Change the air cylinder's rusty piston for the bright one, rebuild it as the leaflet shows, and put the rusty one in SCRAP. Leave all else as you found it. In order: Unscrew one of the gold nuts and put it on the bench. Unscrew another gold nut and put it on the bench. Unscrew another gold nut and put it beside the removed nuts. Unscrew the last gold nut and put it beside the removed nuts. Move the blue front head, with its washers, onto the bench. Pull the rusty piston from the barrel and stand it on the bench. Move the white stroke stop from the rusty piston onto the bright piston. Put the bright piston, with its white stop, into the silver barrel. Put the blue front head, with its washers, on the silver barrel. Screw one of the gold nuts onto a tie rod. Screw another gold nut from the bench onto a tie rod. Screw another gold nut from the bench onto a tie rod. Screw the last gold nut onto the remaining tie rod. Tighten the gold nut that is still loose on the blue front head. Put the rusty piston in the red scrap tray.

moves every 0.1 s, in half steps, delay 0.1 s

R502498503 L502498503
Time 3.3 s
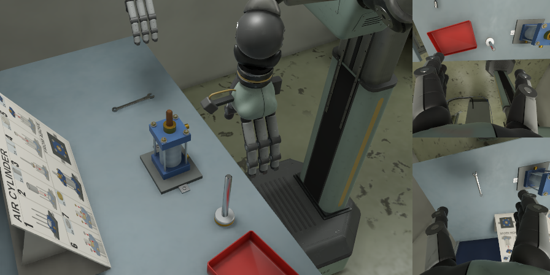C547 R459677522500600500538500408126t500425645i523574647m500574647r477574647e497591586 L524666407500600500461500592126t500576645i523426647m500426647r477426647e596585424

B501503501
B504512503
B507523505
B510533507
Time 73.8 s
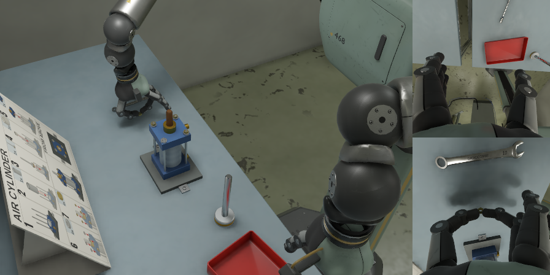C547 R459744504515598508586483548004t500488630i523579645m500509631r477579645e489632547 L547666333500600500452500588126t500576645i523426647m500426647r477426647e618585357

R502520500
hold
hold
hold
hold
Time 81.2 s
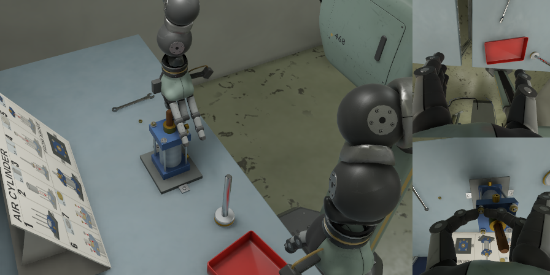C547 R486712470499600500548500412007t500487629i523600631m500512630r477603629e491612538 L548666333500600500452500588126t500576645i523426647m500426647r477426647e618585358

hold
Rt500504500i500502498m500497500
Rt500505500m500495500
Rt500505500
Rt500501499m500498499
Rt500503496i500501499m500493495r500498502
Rt500506495i500498502m500489493r500495505
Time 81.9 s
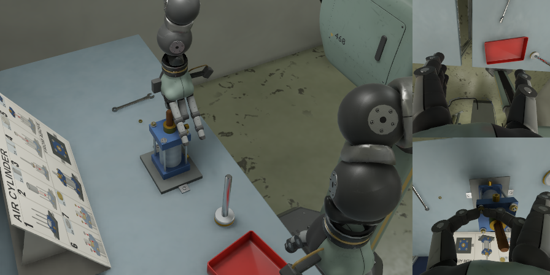C547 R486711470499600500548500412004t500489630i523599632m500510632r477603629e491612538 L548666333500600501452500588126t500576645i523426647m500426647r477426647e618585358

R502500502500476500500t500507495i500495504m500488492r500493505
R502498502500432500500t500508495i500494505r500493505e504488493
R502498502500404500500i500494504r500494505
R502498502500396500500i500495504m500487492r500493504
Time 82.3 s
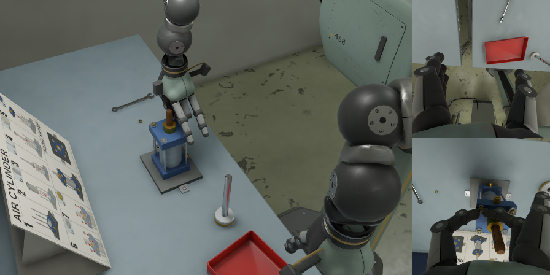C547 R486712470499600500568500426004t500488629i523595636m500510631r477595635e492611538 L548666333500600501452500588126t500576645i523426647m500426647r477426647e618585358

R502498502500394500500r500493504e506480491
R502498502500396500500r500493504
R502498502500394500500r500493504
R502498502500394500500e499500496
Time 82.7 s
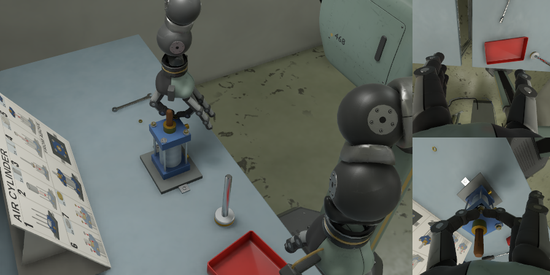C547 R486712470500600500600500497004t500488629i523589640m500510631r477588640e493607537 L548666333500600500452500588126t500576645i523426647m500426647r477426647e618585358

R500498502500418500500i500499500r500493504
R500498502500462500500
Ri500498501r500496502
Ri500495503
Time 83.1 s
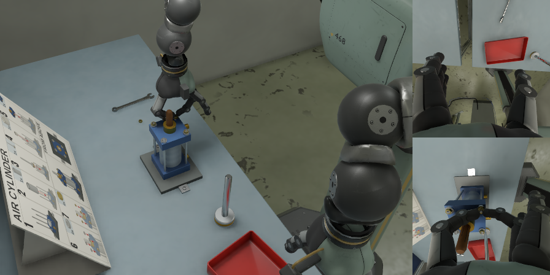C547 R486712470500600500585500552004t500488629i523588640m500510631r477580644e493607536 L548666333500600500452500588126t500576645i523426647m500426647r477426647e618585358

hold
Rt500504498i500498501m500493497
R500498502500504500500t500499500i500503498m500499500r500501500
R500500502500530500500m500501500
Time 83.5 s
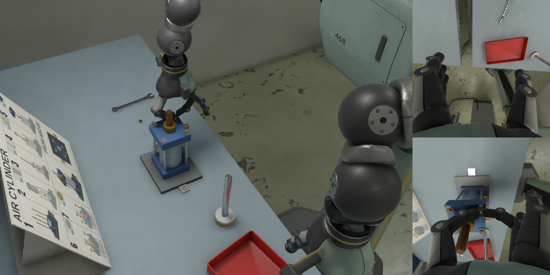C547 R486712470500600500585500552004t500488629i523584643m500510631r477578645e493607536 L548666333500600501452500588126t500576645i523426647m500426647r477426647e618585358

R502500502500572500500
R502500502498600500500t500498500m500501500
R502500502500608500500m500501500
R502498502500608500500m500501500
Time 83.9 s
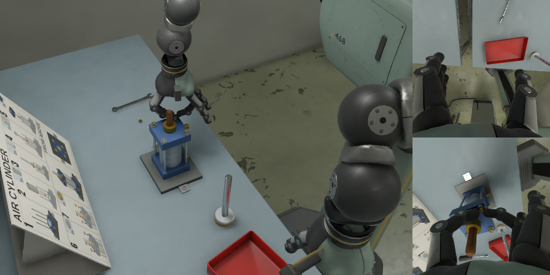C547 R486712470500600500600500508006t500488629i523587641m500511631r477579645e492610538 L548666333500600501452500588126t500576645i523426647m500426647r477426647e618585358

R502498502500610500500e496514499
R502498502500610500500i500507496r500509495
R502498500500610500500i500511493r500516490
R502500502500584500500i500510493r500516489
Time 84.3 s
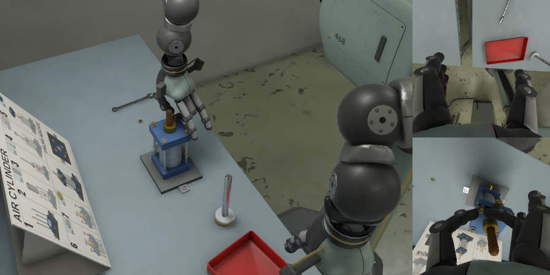C547 R486711470500600500572500431008t500486629i523590639m500512631r477581644e491613539 L548666333500600501452500588126t500576645i523426647m500426647r477426647e618585358

R502500502500540500500i500506495r500512491
Ri500505495r500509493
Rr500506495
Rr500504497
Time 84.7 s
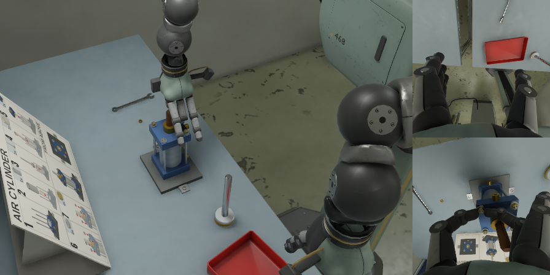C547 R486712470500600500541500409008t500486629i523598633m500512631r477598633e490616539 L548666333500600501452500588126t500576645i523426647m500426647r477426647e618585358

Rt500504500i500505496m500496500
Rt500505500m500494500r500501499
Rt500505500
Rt500501498m500496497
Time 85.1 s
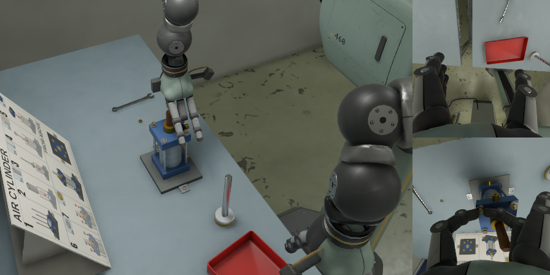C547 R486712470500600500541500409005t500488630i523600632m500511632r477602629e490616539 L548666333500600501452500588126t500576645i523426647m500426647r477426647e618585358

Rt500504496i500499500m500492494r500497503
Rt500507494i500495504m500488491r500494505
R500498502500474500500i500493506m500487492e502492492
R500498502500430500500t500508495i500494504r500494505
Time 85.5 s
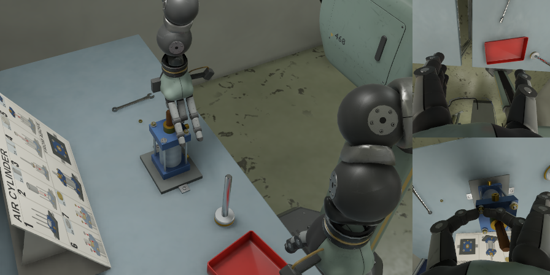C547 R486712470500600500541500409005t500488629i523597634m500510631r477600632e490616539 L548666333500600501452500588126t500576645i523426647m500426647r477426647e618585358

R502498502500402500500i500496503r500494505e504484493
R500498502500392500500i500497502r500493505
R500498502500390500500i500495503r500493505
R500498502498392500500i500497502e506484493
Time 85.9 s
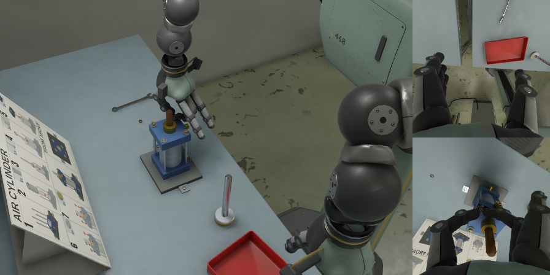C547 R486712470500600501589500454005t500488629i523591638m500511631r477592638e491612538 L548666333500600501452500588126t500576645i523426647m500426647r477426647e618585358

R500498502498392500500i500497502r500496503
R500498502500390502500i500497502r500498501
R502498502500414502500
R502498502500460500500i500499500r500501499
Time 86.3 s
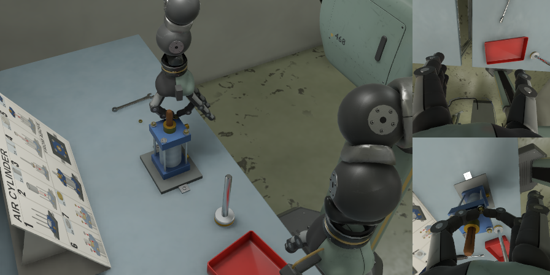C547 R486712470500600500594500535005t500488629i523587641m500511631r477588641e492609537 L548666333500600501452500588126t500576645i523426647m500426647r477426647e618585358

R500498502500490500500
Ri500499500
Ri500496502
Rt500504497i500498501m500493496r500503499
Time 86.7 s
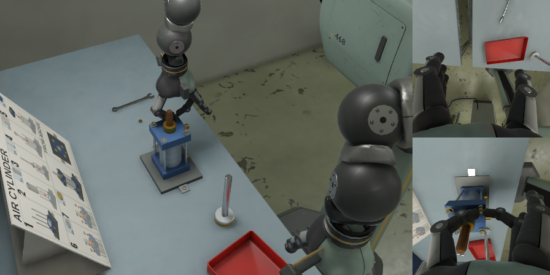C547 R486711470500600500586500551005t500488629i523585642m500511631r477584643e492608537 L548666333500600501452500588126t500576645i523426647m500426647r477426647e618585358

R502498500500504500500t500500499i500501500m500499500r500501500
R502498500500526500500t500499500i500502499m500501500r500499500e499500496
R502500500498562500500r500498501
R502500502500588500500t500498500m500502500r500497502
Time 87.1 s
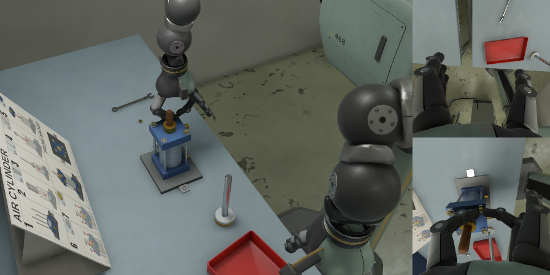C547 R486711470500600500593500538006t500488629i523585642m500511632r477584643e492608537 L548666333500600500452500588126t500576645i523426647m500426647r477426647e618585358

R501500504500594500500i500505497r500502499e496512499
R502498502500594500500t500499500i500511493r500512492
R504498503500594500500i500512492m500500499r500513491
R502500502500594500500i500510492r500510493
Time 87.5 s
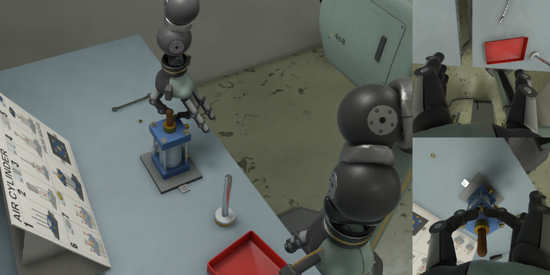C547 R486711470500600500595500468009t500486629i523592638m500513632r477588641e491611538 L548666333500600501452500588126t500576645i523426647m500426647r477426647e618585358

R502500502500594500500i500507494r500510492e496512499
R502500502500574500500i500506495
R502498502500534500500r500507494
Rr500507494
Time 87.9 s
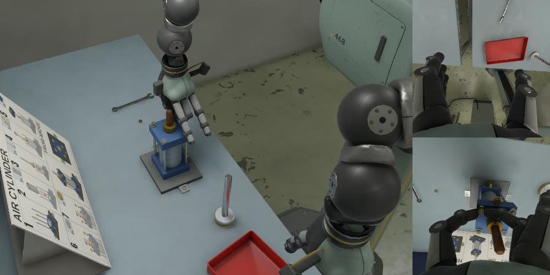C547 R486712470500600500560500420008t500486629i523602630m500512631r477597634e491614539 L548666333500600501452500588126t500576645i523426647m500426647r477426647e618585358

hold
Rr500504496
Rt500504500m500496500
Rt500505500m500495500
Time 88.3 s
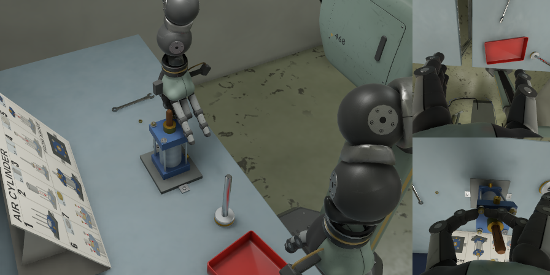C547 R486712470500600500560500420008t500486629i523602629m500512631r477602630e491614539 L548666333500600501452500588126t500576645i523426647m500426647r477426647e618585358

Rt500505500m500495500
Rt500500499m500499499
Rt500502497i500499501m500494496r500498502
Rt500503497i500497502r500496503
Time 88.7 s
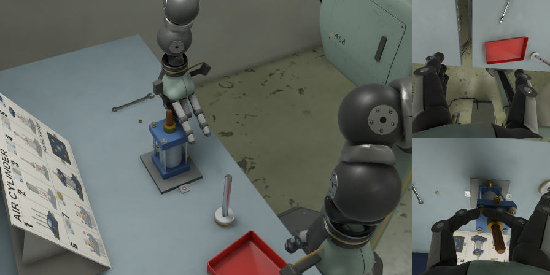C547 R486711470500600500560500420004t500488630i523602629m500510631r477602629e491614539 L548666333500600501452500588126t500576645i523426647m500426647r477426647e618585358

R502500502500478500500i500496504m500493496r500495504
R502498502500438500500t500505497i500495504r500494505
R502498502500412500500i500494505m500492496r500495504e504486493
R502498502500404500500t500506497i500494505m500491495r500494504
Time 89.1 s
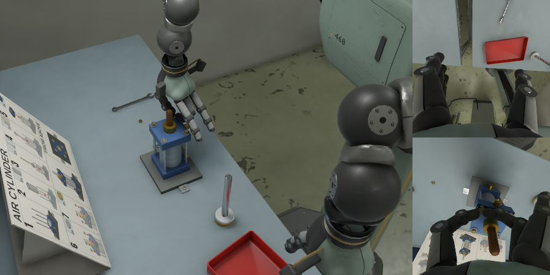C547 R486712470500600500582500442004t500488629i523598633m500510631r477597634e491614539 L548666333500600501452500588126t500576645i523426647m500426647r477426647e618585358

R502498502500404500500i500494504m500490495r500493504
R502498502500404500500t500506496i500497502m500490494r500493504e504486493
R502498502500404500500t500507496i500498502m500489494r500495503
R502498500500404500500t500508495i500495503m500488493r500496503
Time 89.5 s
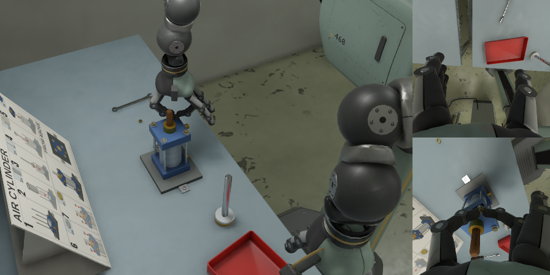C547 R486711470500600500599500512004t500488629i523591638m500510631r477589639e492610538 L548666333500600501452500588126t500576645i523426647m500426647r477426647e618585358

R502498500498426500500i500496503m500487492r500496503e504488493
R502500500498464500500i500499501r500495503
Ri500503498r500494503
Rr500493503
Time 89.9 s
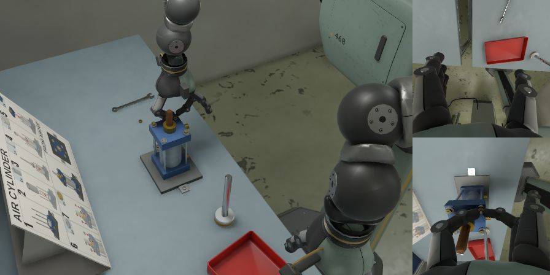C547 R486711470500600500585500552004t500488629i523587641m500510631r477584642e493608537 L548666333500600500452500588126t500576645i523426647m500426647r477426647e618585358

hold
Rt500504498i500501500m500493497r500499500
R502498500500502500500t500499500m500499500r500504498
R502498500500528500500m500501500
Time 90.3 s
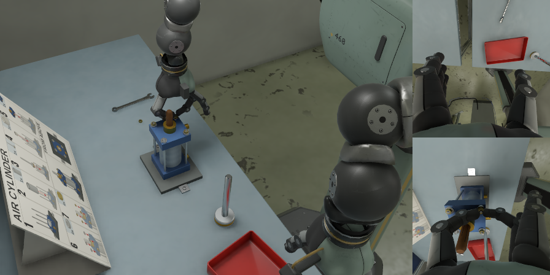C547 R486711470500600500585500552004t500488629i523587641m500510631r477579644e493608537 L548666333500600500452500588126t500576645i523426647m500426647r477426647e618585358

R502500500500572500500t500499500r500503499
R500500502500600500500t500498500i500499501m500502500
R499500504500610500500i500498502e496514499
R501498504500610500500i500499501
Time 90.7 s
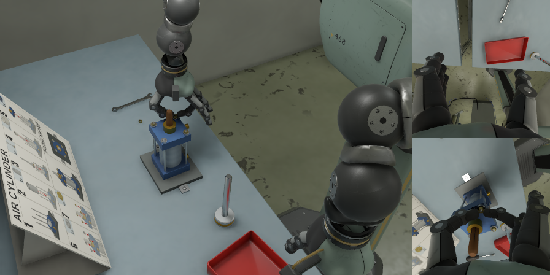C547 R486711470500600500600500498007t500487629i523588641m500511631r477583642e492611538 L548666333500600501452500588126t500576645i523426647m500426647r477426647e618585358

R504498503500608498500
R502500502500610498500i500506496r500506497
R500500502500610500500i500510493r500512493e496510497
R502498502502584500500i500508494r500513492
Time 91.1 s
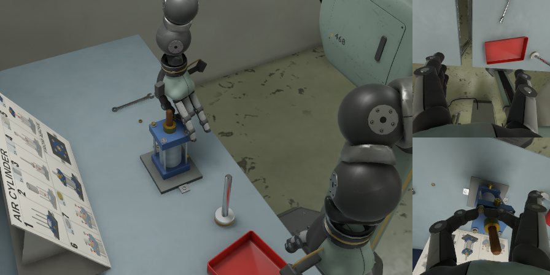C547 R486712470500600500566500424008t500486629i523590640m500512631r477586641e491614539 L548666333500600501452500588126t500576645i523426647m500426647r477426647e618585358

R502496500500540500500i500505496r500511492
Ri500504497r500508494
R502500502500500500500i500505496r500506495
Ri500504497
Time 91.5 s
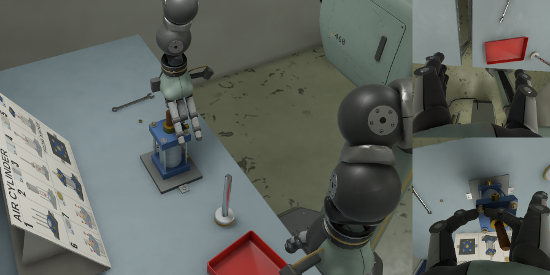C547 R486711470500600500542500409008t500486629i523595636m500512631r477600632e491615539 L548666333500600501452500588126t500576645i523426647m500426647r477426647e618585358

Rt500504500i500506494m500496500r500502498
Rt500505500m500494500r500502498
Rt500505500m500499500
Rt500501499m500497498
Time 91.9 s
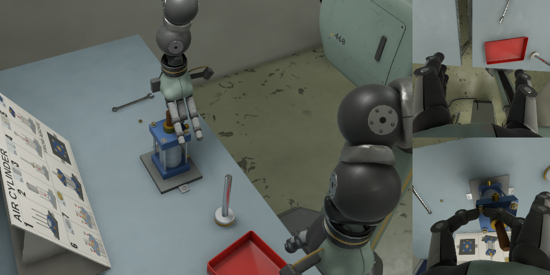C547 R486711470500600500542500409005t500488630i523598633m500511632r477600631e491615539 L548666333500600501452500588126t500576645i523426647m500426647r477426647e618585358

Rt500503497i500502498m500493495r500501499
Ri500501499r500499501
R502498502500476500500t500504497i500500499m500492496r500498502
R502498502500430500500i500499500r500497502
R502498502500400500500t500505497m500491496r500497502
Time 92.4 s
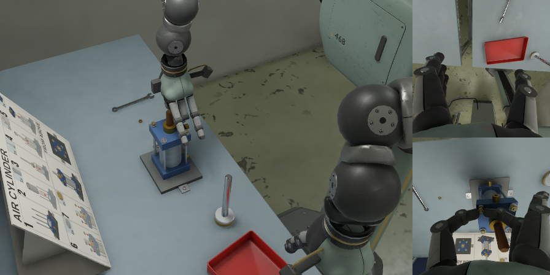C547 R486711470500600500555500416005t500488629i523595636m500511631r477598633e491614539 L548666333500600501452500588126t500576645i523426647m500426647r477426647e618585358

R502498502498392502500t500506496i500501500m500490495r500497502e506482493
R502498502498390502500i500501499r500494504
R502500502500390500500t500507496m500489494r500493504
R502500502500390500500t500507495i500497502m500488493r500493504
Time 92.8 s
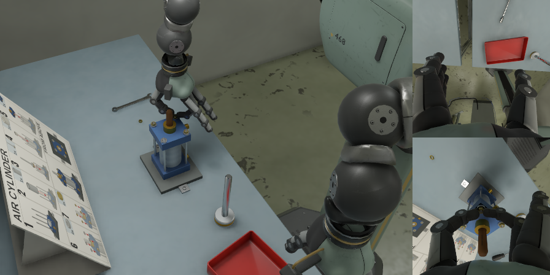C547 R486711470500600500599500484005t500488630i523593637m500511631r477593637e492611539 L548666333500600501452500588126t500576645i523426647m500426647r477426647e618585358

R502500502500390500500t500508495i500494504m500487493r500493504e504484489
R502500502500416500500i500493504m500486492r500494503
R502500502500460500500i500494503r500494503
Ri500495503r500495503
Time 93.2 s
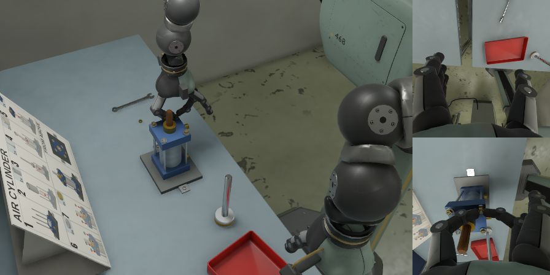C547 R486711470500600500587500550005t500488629i523587641m500511631r477584642e492608537 L548666333500600500452500588126t500576645i523426647m500426647r477426647e618585358

Ri500494503r500496502
Ri500494503r500496502
Rt500504497i500499501m500493496r500499500
R502500502500504502500t500500499i500504498m500499500r500502499
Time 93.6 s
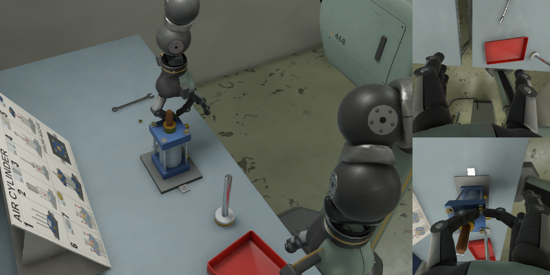C547 R486711470500600500586500551005t500488629i523580644m500511631r477579644e492608537 L548666333500600501452500588126t500576645i523426647m500426647r477426647e618585358

R502500502500526502500t500499500m500501500
R500500502500562500500t500499500
R500500502500586500500t500498500m500502500e496510501
R502498502500594500500
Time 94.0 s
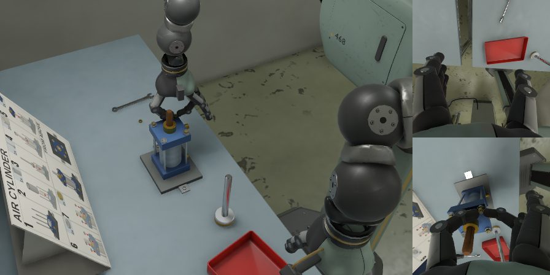C547 R486712470500600500598500522006t500487629i523585642m500511631r477581643e492609538 L548666333500600501452500588126t500576645i523426647m500426647r477426647e618585358

R502498500500596500500t500499500
R502498500500596500500i500504497m500501500r500505497
R502498502500594500500i500511493r500513493e496512499
R502498502500596500500i500513491m500500499r500515491
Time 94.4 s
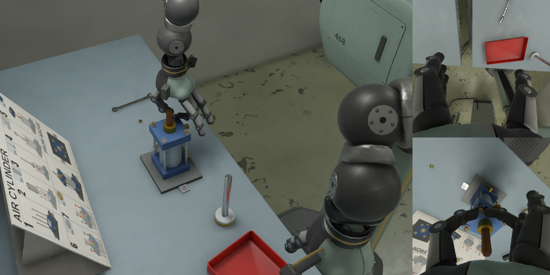C547 R486711470500600500587500451009t500486629i523587641m500513631r477584642e491613538 L548666333500600501452500588126t500576645i523426647m500426647r477426647e618585358

R502500502500574500500i500511492r500514491
R502500502500534500500i500508494r500509493
Rt500501500i500505496
Rr500503497
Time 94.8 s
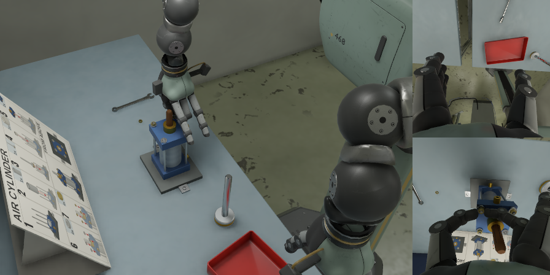C547 R486712470500600500559500419009t500486629i523601631m500512630r477600631e490615539 L548666333500600501452500588126t500576645i523426647m500426647r477426647e618585358

Ri500501499
Rt500503500m500497500
Rt500505500m500495500r500501499
hold
Rt500500499m500499500
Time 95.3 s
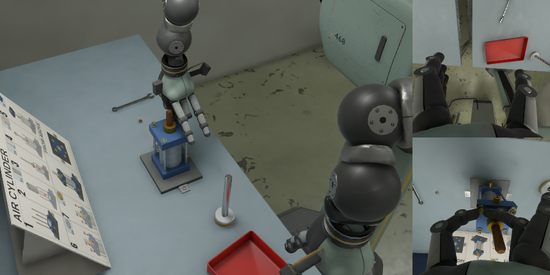C547 R486711470500600500560500420004t500488629i523602630m500510631r477602629e491614539 L548666333500600501452500588126t500576645i523426647m500426647r477426647e618585358

Rt500502498i500499501m500495497r500499501
Rt500505496i500494505m500491494r500495504
Rt500507495m500488492r500494505
Ri500494505r500494505
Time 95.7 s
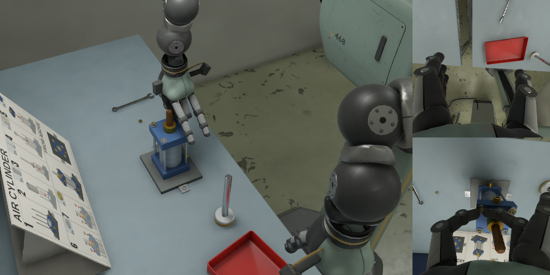C547 R486711470500600500560500420004t500488629i523599632m500510631r477600631e491614539 L548666333500600501452500588126t500576645i523426647m500426647r477426647e618585358

R502500502500478500500t500508495i500494505r500494505
R502500502500440500500i500493505r500493505e501492494
R502498502500412500500i500493505r500493504
R502500502500404500500m500487492r500493504e504484493
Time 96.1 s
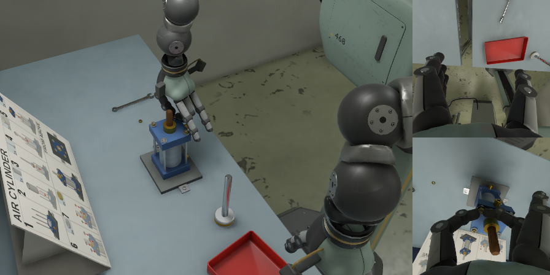C547 R486711470500600500581500441004t500488629i523592638m500510631r477592637e491614539 L548666333500600500452500588126t500576645i523426647m500426647r477426647e618585358

R502500502500404500500i500495503r500493504
R502500502500402500500r500493504
R502500502498402500500r500493504e506486493
R502500502498404500500i500497502r500494503
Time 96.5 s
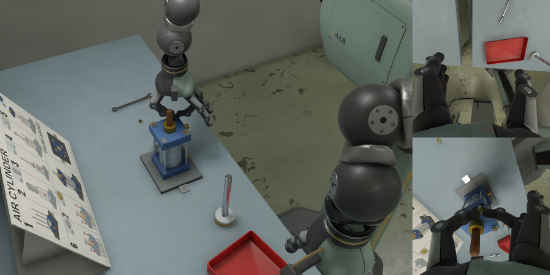C547 R486711470500600500599500512004t500489629i523586641m500510631r477584642e492611538 L548666333500600501452500588126t500576645i523426647m500426647r477426647e618585358

R502500502500426500500
R502500502500466500500
R502500502500492500500
Ri500501499r500498501
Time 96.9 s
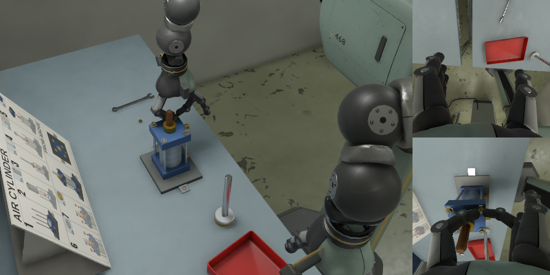C547 R486711470500600500585500552004t500489629i523584643m500510631r477579644e493608537 L548666333500600501452500588126t500576645i523426647m500426647r477426647e618585358

hold
R502500502500502500500t500504498i500501500m500493497r500499500
R502500502500504500500t500499500i500500501m500499500r500501499
R502500502500528500500m500501500
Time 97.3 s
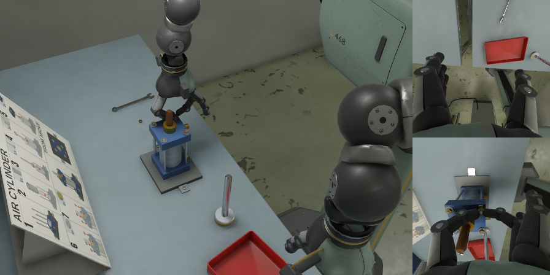C547 R486711470500600500586500552004t500488629i523585642m500510631r477577645e493608537 L548666333500600501452500588126t500576645i523426647m500426647r477426647e618585358

R502500502500572500500t500499500
R500500500500600500500t500499500i500501499m500502500e494514501
R500500502500610500500t500499500
R502498502500610500500t500499500i500504498m500501500
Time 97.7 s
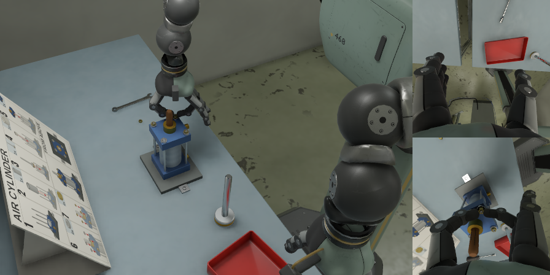C547 R486711470500600500600500498006t500487629i523582644m500512631r477579644e492610538 L548666333500600501452500588126t500576645i523426647m500426647r477426647e618585358

R504498503500610500500m500501500e496516501
R502498502500610500500i500508495r500506498
R502500500500610500500i500512492r500511494
R502500502500584500500m500499500r500516491e496510497
